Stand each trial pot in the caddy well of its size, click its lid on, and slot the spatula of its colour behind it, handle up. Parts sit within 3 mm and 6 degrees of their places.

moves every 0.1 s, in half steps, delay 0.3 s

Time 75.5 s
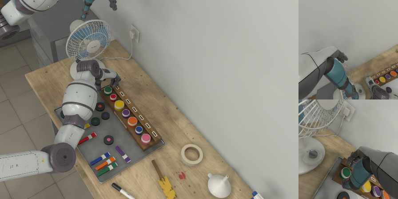C552 R480822509500600498579501561060t521518653i534599655m509598654e444783379 L473702510500600499420500440119t521514652i530370654m506370654e372726504

R402498434500464504500e510526422
R403500432498464503500e508522425
R402506434498464503500e506522429
R404514435501464503500e503520429
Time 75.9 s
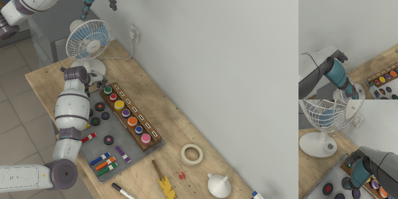C552 R463819497501600499564500576060t521518653i534598655m509598654e447788363 L473702510500600499420500440119t521514652i530370654m506370654e372726504

R409528438500466504500e498520433
R420544442500468504500e494520438
R440554456498472503500
R464554474499480502500
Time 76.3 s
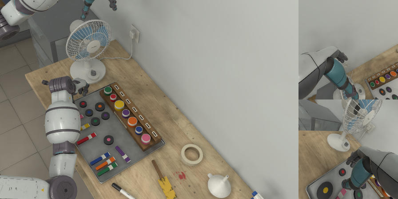C552 R444820484501600500544499590060t521518653i534598655m509598654e449793348 L473702510500600499420500440119t521514652i530370654m506370654e372726504

R485540491
R497524498
hold
R498504499
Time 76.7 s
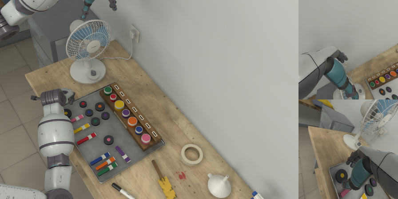C552 R431829475500600500526500597060t521518653i534598655m509598654e447797338 L473702510500600499420500440119t521514652i530370654m506370654e372726504

hold
hold
R502500501500498500500
hold
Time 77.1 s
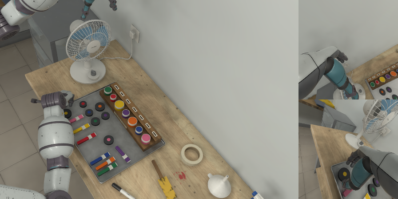C552 R431833475500600500525500597060t521518653i534598655m509598654e446798337 L473702510500600499420500440119t521514652i530370654m506370654e372726504

hold
R502516501
R502532501
R502540501
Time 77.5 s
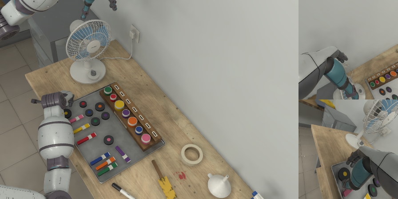C552 R431833475500600500524500597060t521518653i534598655m509598654e446798337 L473702510500600499420500440119t521514652i530370654m506370654e372726504

R502530501
R500516500
hold
hold
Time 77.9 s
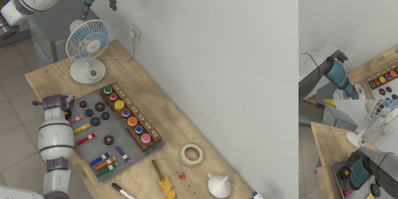C552 R431838475500600500524500597060t521518653i534598655m509598654e445799337 L473702510500600499420500440119t521514652i530370654m506370654e372726504

hold
hold
Rt500504500i500496500m500497500
Rt500505500i500495500m500495500
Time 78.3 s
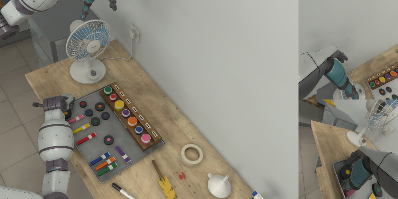C552 R431839475500600500524500597060t521518653i533598655m509598654e444800336 L473702510500600499420500440119t521514652i530370654m506370654e372726504

hold
Rt500505500i500495500m500495500
Ri500495500m500495500
Rt501500500i500495500m499500500
Ri500494500m500501500
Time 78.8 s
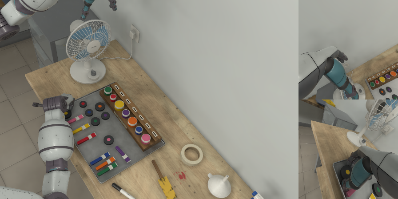C552 R431839475500600500524500597055t521520653i534596655m509594654e444800336 L473702510500600499420500440119t521514652i530370654m506370654e372726504

Ri500494500
Rt500502500i500499500m500499500
Rt500506499i500497499m500497499
Rt500508499m500496499
Ri500496499
R500494500
R502480501
R511456502500504500500
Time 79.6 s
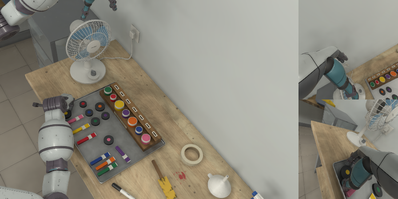C552 R431839475500600501524500597051t521521653i534593655m509593654e444800336 L473702510500600499420500440119t521514652i530370654m506370654e372726504

R521434504500510500500
R541426509500520500500e523472521
R566432514500526500500
R590448517500530500500
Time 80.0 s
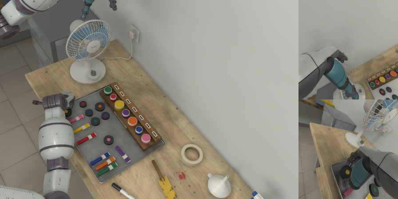C552 R432834475500600500526500597051t521521653i534593655m509593654e445799337 L473702510500600499420500440119t521514652i530370654m506370654e372726504

R602466517499530502500
R608480519498530499500
R609492522498530499500
R609498522501530498500
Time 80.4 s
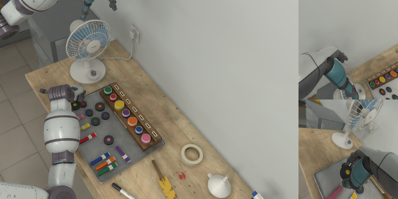C552 R447821478499600500543500590051t521521653i534593655m509592654e449794341 L473702510500600500420500440119t521514652i530370654m506370654e372726504

R610500520501532498500e508480529
R611500518501532498500
R610502520499530497500
R606506518499528497500
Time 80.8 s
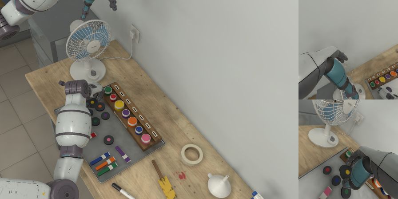C552 R469820482498600500561501579051t521521653i534593655m509592654e451790347 L473702510500600500420500440119t521514652i530370654m506370654e372726504

R597508517500528496500
R579508516502522497500
R555510510502512497500
R532508505501506498500
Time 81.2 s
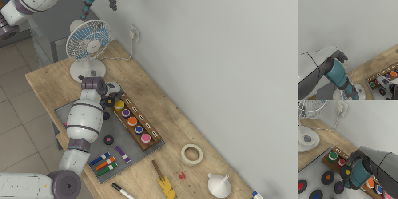C552 R490820485498600500576502565051t521521653i534593655m509592654e452786354 L473702510500600500420500440119t521514652i530370654m506370654e372726504

R513506501
hold
R500504500
R500502500499500497500
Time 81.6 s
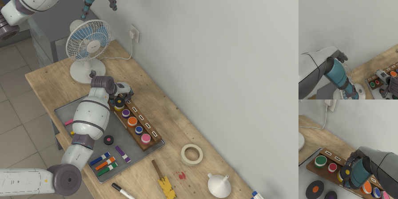C552 R500822487498600500581501558051t521521653i534593655m509592654e452784359 L473702510500600500420500440119t521514652i530370654m506370654e372726504

hold
R500500500
hold
R500506500
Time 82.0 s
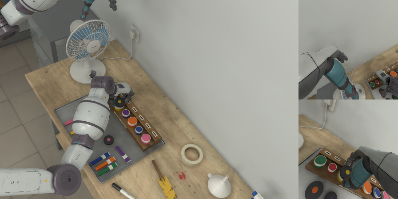C552 R500822487499600500582500558051t521521653i534593655m509592654e452784360 L473702510500600499420500440119t521514652i530370654m506370654e372726504

R500514500499500497500
R500518500
R500516500e501500498
R500512500
R500510500
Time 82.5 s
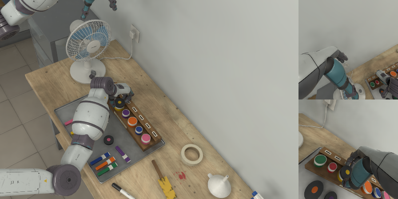C552 R500824487500600500582500558051t521521653i534593655m509592654e452784360 L473702510500600500420500440119t521514652i530370654m506370654e372726504

R498508499
R500504500
hold
hold
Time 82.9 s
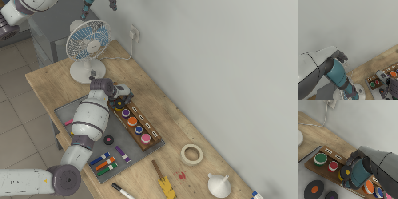C552 R500827487501600500582500558051t521521653i534593654m509592654e452785359 L473702510500600499420500440119t521514652i530370654m506370654e372726504

hold
R500504500t502511499i499494500m500495499
R500506500t502518497i498491499m500492498
R500510500t502520497i498490499m500491498
R500514500i499489498m499490498
R500518500t502520497i499489498
R500522500
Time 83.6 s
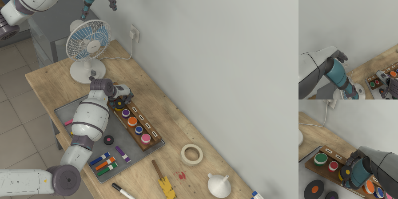C552 R500827487501600500581499558049t521522653i534592655m509592654e451785359 L473702510500600499420500440119t521514652i530370654m506370654e372726504

R501522498m500491498
R501518498
R501508498
R501498498
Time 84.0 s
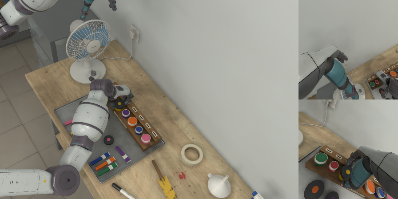C552 R500827487501600500581499558049t521522653i534591655m508591654e451785359 L473702510500600499420500440119t521514652i530370654m506370654e371726504

R501492498
R500488500
R500488500
hold
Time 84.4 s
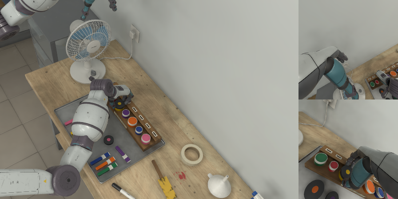C552 R500827487501600500581499558049t522522653i534592655m509591654e451785359 L473703510500600499420499440119t521514652i530370654m506370654e372727504

hold
hold
hold
hold
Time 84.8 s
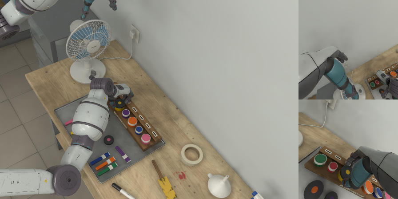C552 R500825487501600500582499558049t522522653i534592655m509591654e452785359 L473702510500600500420500440119t521514652i530370654m506370654e372726504

hold
hold
R498506499t501519497i499491499m500492498
R500512500t501517497m500493498
R500512500t501515498i499492499
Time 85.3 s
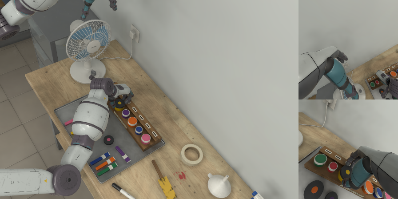C552 R501825487501600500582499558049t522522653i534592655m509591654e452785359 L473702510500600499420500440119t521514652i530370654m506370654e372726504

R500506500t500514498m500494499
Ri499493499
Rt500513498
Rt501513498
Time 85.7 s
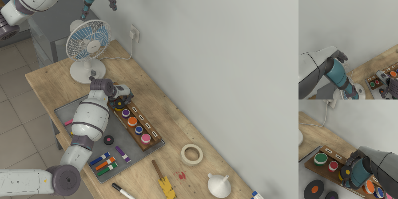C552 R501827487501600500582500558049t521522653i534592655m509591654e451785359 L473702510500600499420500440119t521514652i530370654m506370654e372726504

R500502500t501506499i500497499m500497499
Rt501500500i501500500m500499500
R500500500t500499500i500501500m500501500
hold
Ri499501500m500501500
Rt500499500i500502500m500502500
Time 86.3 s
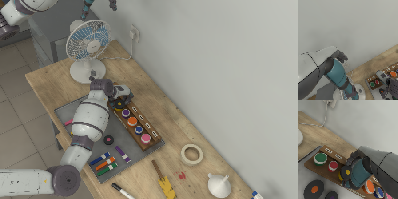C552 R501827487501600500582499558052t521520653i534593655m509592655e451785359 L473702510500600499420500440119t521514652i530370654m506370654e372726504

Rt500496500i500504500m500504500
Rt500496500m500504500
Rt500498500i500503500
Rt500501500i500501500
R500492500t500502500
R500476500
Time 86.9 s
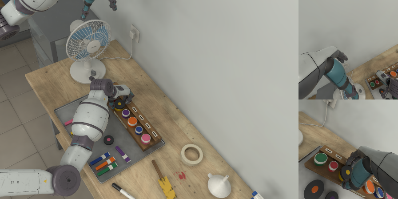C552 R500827487501600500582499558060t521516653i534597655m509597655e451785359 L473702510500600499420500440119t521514652i530370654m506370654e372726504

R497466498500506500500t500502500
R490472494500514500500
R479484488500524500500
R473492483500532500500e492510505
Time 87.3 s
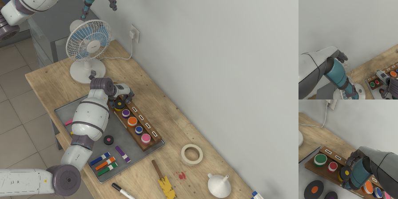C552 R500824487501600500582499558059t521518653i534597655m509597655e451785359 L473702510500600499420500440119t521514652i530370654m506370654e372726504

R469494481500538500500e489512510
R469498481499540502500e484514514
R466500482499540502500e481516519
R466500482498542499500
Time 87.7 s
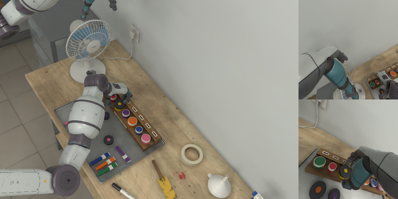C552 R496821484501600500591499542058t521519653i534597655m509597655e451786360 L473702510500600499420500440119t521514652i530370654m506370654e372726504

R466500482498542499500
R466502482497540501500
R469506481497540501500
R471512482497540501500
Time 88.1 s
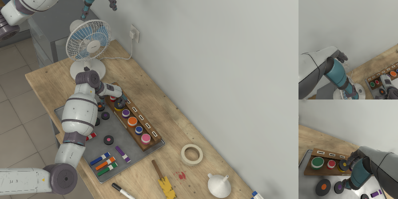C552 R490820480500600501599499515058t521519653i534597655m509597655e447789362 L473702510500600499420500440119t521514652i530370654m506370654e372726504

R476522485498540499500
R485530491498540499500
R490536497500540500500e473508537
R497536501499540502500
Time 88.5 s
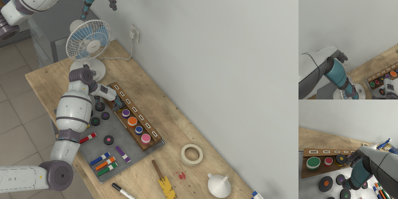C552 R485821477500600501600500490058t521519653i534597655m509597655e442793367 L473702510500600500420500440119t521514652i530370654m506370654e372726504

R500534500498532499500
R500532500498520499500
R500526500498510499500
R500514500500504500500
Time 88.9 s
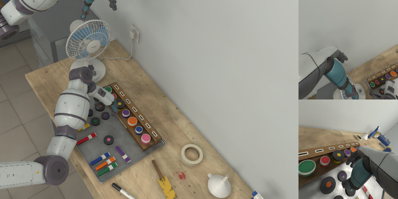C552 R482827476500600501593501463058t521519653i534597655m509597655e437795373 L473702510500600500420500440119t521514652i530370654m506370654e371726504

R500506500500502500500
hold
R500502500
hold
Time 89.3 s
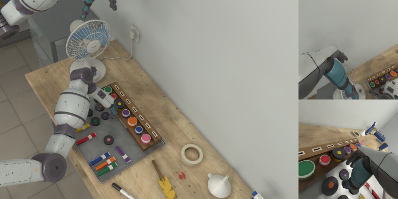C552 R482832476500600501589500454058t521519653i534597655m509597655e434796377 L473702510500600500420500440119t521514652i530370654m506370654e371726504

hold
R500500500t500503500i500496500m500496500
Rt500505500i500494500m500494500
Rt500501500i500499500m500499500
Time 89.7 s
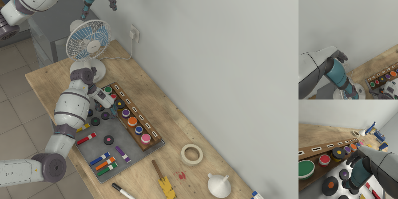C552 R482833476500600500589500454058t521519653i534597655m509597655e434796377 L473702510500600499420500440119t521514652i530370654m506370654e371726504

Rt500504499i500498499m500498499
Rt500501500i500499500m500499500
Ri500498500m500498500
Rt500504500i500497500m500497500
Rt500501500i500499500m500499500
R500510500
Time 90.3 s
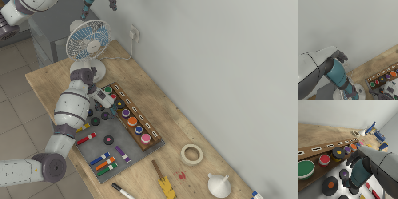C552 R482833476500600500589500454050t521523653i534593654m509594654e434796377 L473702510500600499420500440119t521514652i530370654m506370654e371726504

R498526499
R498538499
R498536499
R500524500
hold
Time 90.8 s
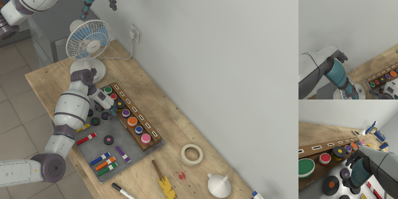C552 R482836476500600500589500454046t521525653i534591655m509591655e433797376 L473702510500600499420500440119t521514652i530370654m506370654e371726504

hold
hold
hold
Rt500501500i500498500m500498500
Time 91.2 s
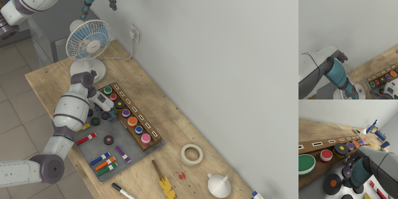C552 R482840476500600501589500454046t521525653i534591655m509591655e432798376 L473702510500600500420500440119t521514652i530370654m506370654e371726504

Rt500504500i500495500m500495500
hold
Rt500505500i500494500m500495500
Rt500505500i500494500m500495500
Rt500501500i500494500m500499500
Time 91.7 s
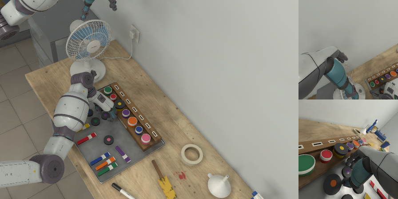C552 R482840476500600501589500454044t521525653i534591655m509588655e432799376 L473702510500600499420500440119t521514652i530370654m506370654e371726504

Ri500493500
Ri499492499
Rt500505499i499496499m500498499
Rt501509499i499495499m500496499
R500502500
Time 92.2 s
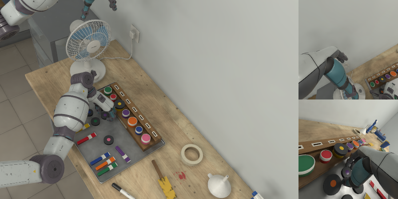C552 R482840476500600501589500454040t521525654i534586656m509586655e432799376 L473702510500600499420500440119t521514652i530370654m506370654e371726504

R500488500i499495498
R500472500501498503500i499494498
R503458502502488501500e522486487
R507456500500478500500
R509458496500468500500
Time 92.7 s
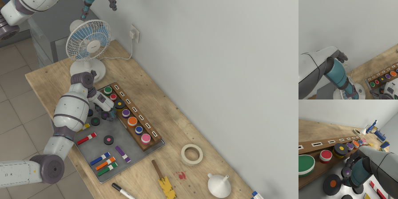C552 R482839476500600500589500454038t521527654i534586655m509585655e432799376 L473702510500600499420500440119t521514652i530370654m506370654e371726504

R511460497499462502500
R517460499500458500500
R522462499500458500500
R526468499502460501500
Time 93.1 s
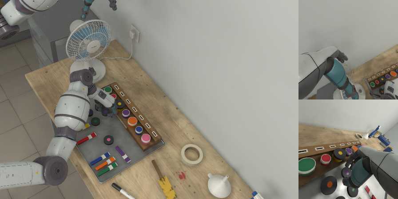C552 R483831476500600501594500466038t521526654i534585655m509584654e436796372 L473702510500600499420500440119t521514652i530370654m506370654e371726504

R532472498501460503500e538478457
R539480498501460503500
R543486495502458501500
R544494497502458501500
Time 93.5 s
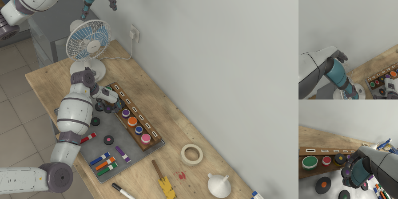C552 R487824475500600500600500491038t521526654i534585655m509584654e443793364 L473702510500600499420500440119t521514652i530370654m506370654e371726504

R544498497502458501500
R546502498502460501500
R544502497502460501500
R543504495503464499500
